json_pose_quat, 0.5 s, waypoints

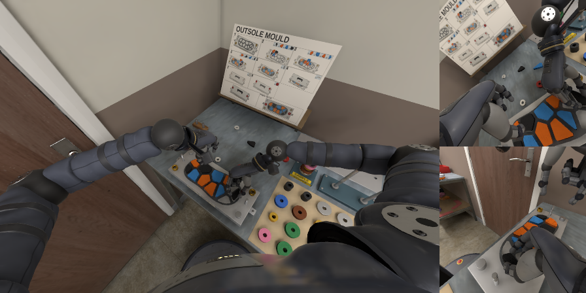R 317 -129 64, -47 28 -84, 48 88 2, 10, tips 15 29 124, 16 65 125, 7 44 64, -10 42 57, -22 41 52. L 437 -55 174, 1 0 -100, -61 79 -1, 33, tips 14 -13 124, 15 -80 126, 6 -43 74, -10 -40 66, -21 -39 59. Base. Head -14 52. Camera 123 -19 629, 60 -15 -79, -25 -97 0
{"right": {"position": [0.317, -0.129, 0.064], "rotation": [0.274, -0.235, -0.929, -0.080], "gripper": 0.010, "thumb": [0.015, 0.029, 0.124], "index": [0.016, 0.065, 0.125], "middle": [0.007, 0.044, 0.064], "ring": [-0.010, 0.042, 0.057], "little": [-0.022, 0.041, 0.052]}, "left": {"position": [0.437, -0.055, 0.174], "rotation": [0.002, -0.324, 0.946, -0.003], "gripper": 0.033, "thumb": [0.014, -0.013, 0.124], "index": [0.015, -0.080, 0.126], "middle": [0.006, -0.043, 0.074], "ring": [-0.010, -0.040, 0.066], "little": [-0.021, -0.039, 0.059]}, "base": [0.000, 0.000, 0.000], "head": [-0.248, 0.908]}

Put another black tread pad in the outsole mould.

{"right": {"position": [0.319, -0.131, 0.048], "rotation": [0.268, -0.267, -0.922, -0.089], "gripper": 0.000, "thumb": [0.016, 0.035, 0.123], "index": [0.016, 0.058, 0.124], "middle": [0.007, 0.044, 0.065], "ring": [-0.011, 0.042, 0.057], "little": [-0.021, 0.041, 0.052]}, "left": {"thumb": [0.015, -0.013, 0.124]}, "head": [-0.247, 0.908]}
